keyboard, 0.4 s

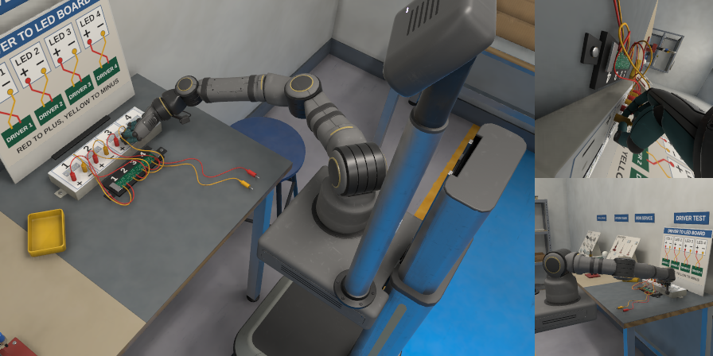R -310 1071 983, -83 52 20, -26 -4 -97, 0, tips 12 30 89, 15 48 91, 6 37 53. Base. Camera 1117, 6 78 62, 100 -7 0

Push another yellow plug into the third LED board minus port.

> r1 s1 thumb 0 -2 2 index 0 1 2 middle 0 1 -1
